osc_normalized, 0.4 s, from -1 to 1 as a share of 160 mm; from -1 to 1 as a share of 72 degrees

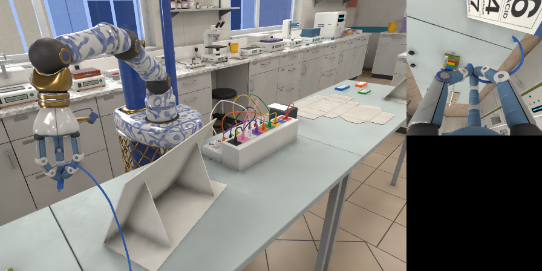R 478 -519 281, 13 -20 -97, 97 -19 17, 3, tips 0 -12 147, 8 3 146, -7 4 147. Base. Camera 1071 -592 593, -70 58 -42, 65 76 -4

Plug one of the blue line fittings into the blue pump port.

[0.028, 0.002, 0.027, -0.013, -0.012, -0.004, 0.99, 0.000, 0.000, 0.000, 0.000, 0.000, 0.000, 0.000, 0.000, 0.000, 0.000, 0.000, 0.000]
